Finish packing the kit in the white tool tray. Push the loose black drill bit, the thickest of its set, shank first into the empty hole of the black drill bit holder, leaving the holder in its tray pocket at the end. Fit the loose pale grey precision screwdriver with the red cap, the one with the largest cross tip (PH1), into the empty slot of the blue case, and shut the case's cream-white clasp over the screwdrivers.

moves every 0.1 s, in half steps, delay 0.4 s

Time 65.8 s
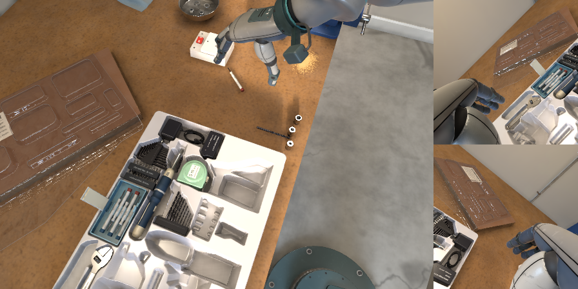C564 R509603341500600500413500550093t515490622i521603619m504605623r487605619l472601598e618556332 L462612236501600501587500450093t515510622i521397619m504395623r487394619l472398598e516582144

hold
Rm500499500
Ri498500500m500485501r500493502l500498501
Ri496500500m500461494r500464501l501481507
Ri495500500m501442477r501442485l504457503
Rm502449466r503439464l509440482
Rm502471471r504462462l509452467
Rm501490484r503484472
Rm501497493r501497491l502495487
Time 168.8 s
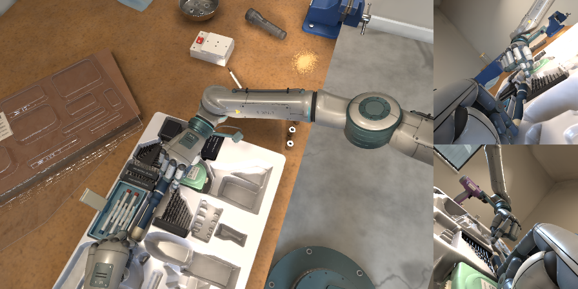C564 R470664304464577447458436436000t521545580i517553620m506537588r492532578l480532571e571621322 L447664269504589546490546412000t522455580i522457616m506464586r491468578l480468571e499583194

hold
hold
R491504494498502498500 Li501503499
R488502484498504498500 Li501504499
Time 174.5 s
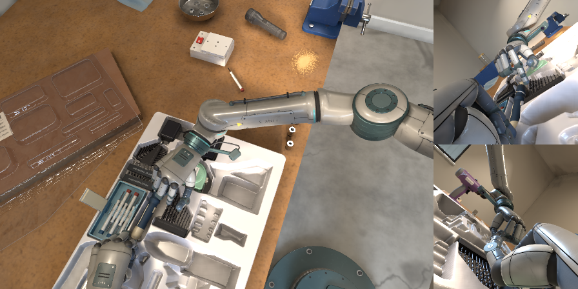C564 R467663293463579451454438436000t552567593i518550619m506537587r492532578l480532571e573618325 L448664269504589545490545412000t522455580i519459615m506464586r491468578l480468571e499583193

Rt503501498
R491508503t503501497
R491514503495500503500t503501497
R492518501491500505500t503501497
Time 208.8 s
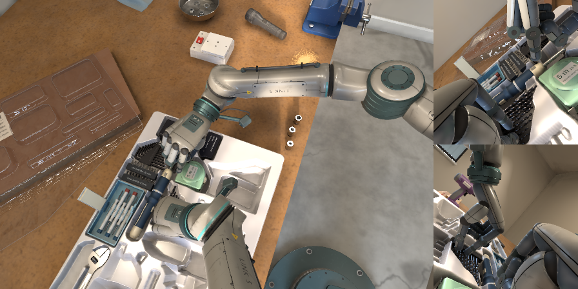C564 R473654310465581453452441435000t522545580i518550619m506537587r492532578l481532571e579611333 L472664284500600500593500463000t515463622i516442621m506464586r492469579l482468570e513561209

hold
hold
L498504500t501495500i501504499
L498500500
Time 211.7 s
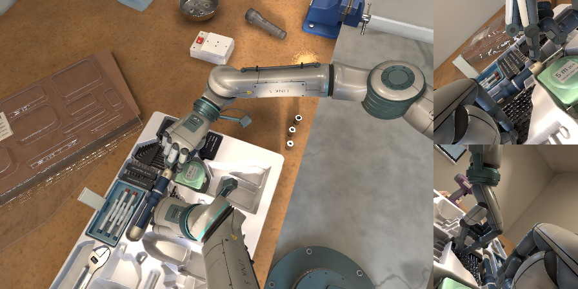C564 R473654310465581453452441435000t522545580i518550619m506537587r492532578l481532571e579611333 L473664284501600500593499463000t516459622i517446621m506463586r491468579l482468570e513561209

L500500500t500497499i500501500m500501498l501500500
L500496500t500501500i500498501m500500501r500500502l500499502
L498494500t499504500i499496501m500500502r500499503l500500504
Lt499504500r500499503l500500504
L498498502m500500502r500499502l500499503
Ll500499502
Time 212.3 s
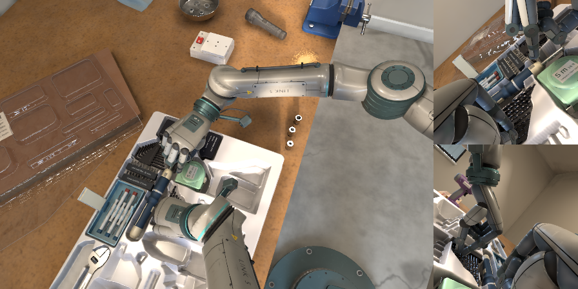C564 R473654310465581453452441435000t522545580i518550619m506537587r492532578l481532571e579611333 L473664284501600500593499463000t516458622i517446621m506464583r491470574l483469565e513561209

hold
Lm500500501l500499501
hold
hold
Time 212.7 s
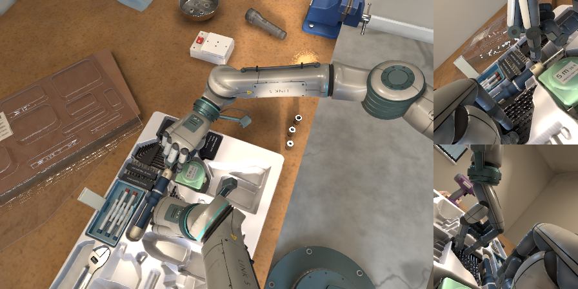C564 R473654310465581453452441435000t522545580i518550619m506537587r492532578l481532571e579611333 L472664284501600500593499463000t515462622i516442621m506464585r491469578l482469569e513561209

Ll500500501
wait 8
L500502500498500498500
L498504500497500495500
L498506500497500493500
L500508500497500493500
L500508500
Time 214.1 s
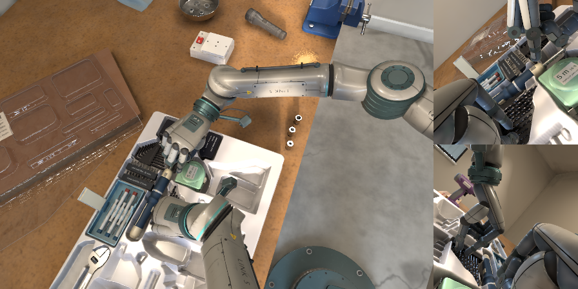C564 R473654310465581453452441435000t522545580i518550619m506537587r492532578l481532571e579611333 L472664284501600500593499463000t515462622i516442621m506464587r491468578l482468570e513561209

hold
hold
L498506500
L496506499
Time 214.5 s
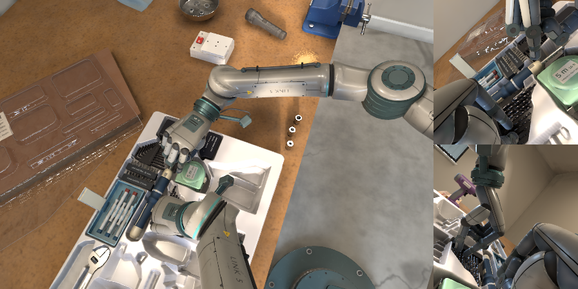C564 R473654310465581453452441435000t522545580i518550619m506537587r492532578l481532571e579611333 L472664284505600498593494463000t515462622i516442621m506464587r491468578l482468570e512562209

Lt500500501
L496508499
hold
L498510500
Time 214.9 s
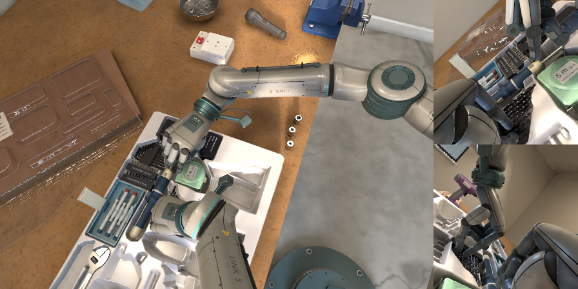C564 R473654310465581453452441435000t522545580i518550619m506537587r492532578l481532571e579611333 L472664284505600498593494463000t515463622i516442621m506464587r491468578l482468570e512562209

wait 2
L500506498t501500499i500498500
L500500498500500502500
L502498498501500504500
L504496499t500501500
L504498499502500502500
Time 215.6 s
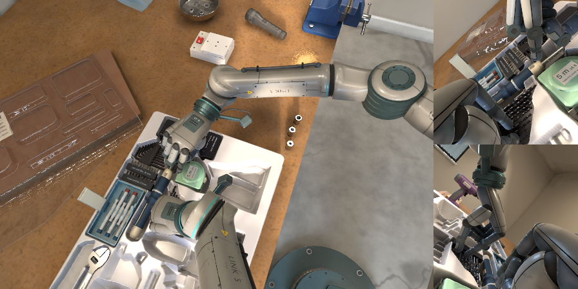C564 R473654310465581453452441435000t522545580i518550619m506537587r492532578l481532571e579611333 L472664284506600498593494463000t515463623i516442621m506464587r491468578l482468570e511563209

L502500498
hold
hold
hold
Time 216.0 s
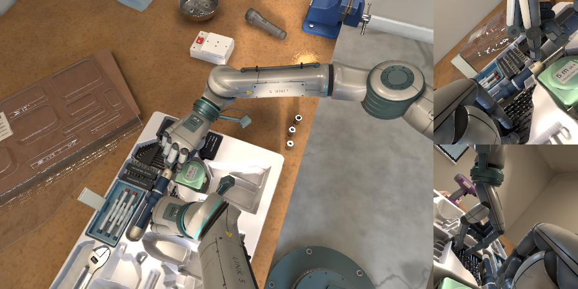C564 R473654310465581453452441435000t522545580i518550619m506537587r492532578l481532571e579611333 L473664284504600499593496463000t516464622i516440621m506464587r491468578l482468570e512561209

hold
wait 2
L500504500
L500506500
L500506500
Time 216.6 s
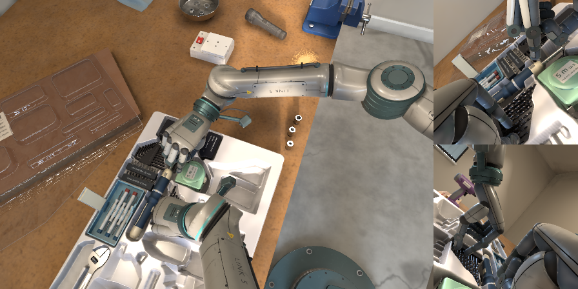C564 R473654310465581453452441435000t522545580i518550619m506537587r492532578l481532571e579611333 L473664284503600499593496463000t515464622i516440621m506464587r491468578l482468570e513561209

L500506500
hold
hold
Lt499501500
Lt499501501
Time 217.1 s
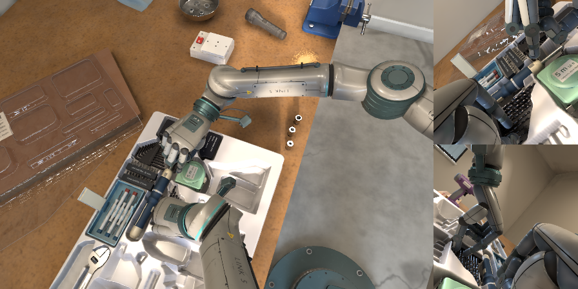C564 R473654310465581453452441435000t522545580i518550619m506537587r492532578l481532571e579611333 L473665284503600499593496463000t515464622i516440621m506464587r491468578l482468570e513561209

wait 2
Li500501500
Li500503499
Li500504499
Lt499502500i500505498
Li500504499
Li500503499
Li500503499
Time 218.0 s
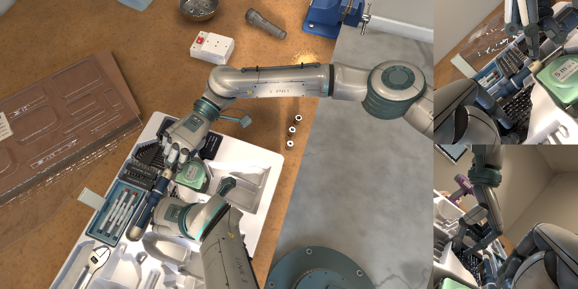C564 R473654310465581453452441435000t522545580i518550619m506537587r492532578l481532571e579611333 L473665284503600499593497463000t515463622i516441621m506464587r491468578l482468570e513562209

Li501504499
Li501505499
Li501506498
Lt500496500i498489502
Lt500495500i498486502
L502504498t500495500i498485503
Lt500495500
Lt500496500
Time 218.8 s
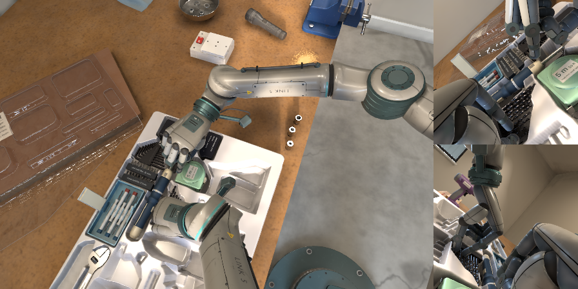C564 R473654310465581453452441435000t522545580i518550619m506537587r492532578l481532571e579611333 L473665284503600499593497464000t515465622i517445620m506464587r491468578l482468570e513562209

Lt500499500i499495501
Lt501494498i500501500m500501498r500501498l501500499
Lt502488495i501507498m501502496r500501496l501501496
L496504499t502484494i502510498m501502496l502501496
